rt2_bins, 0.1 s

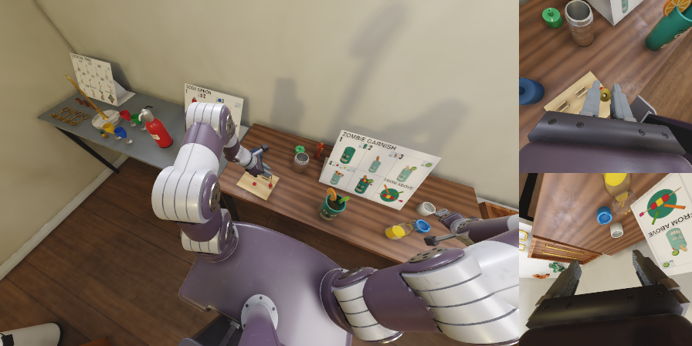R 415 -528 253, 51 -42 -75, 63 77 -1, 93. L 429 159 170, 34 -52 -78, -84 -55 1, 22. Base. Camera 6 26 856, 49 21 -84, 38 -92 0

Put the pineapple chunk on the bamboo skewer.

0 128 128 128 128 128 128 2 130 126 127 128 128 128 201 128 128 128
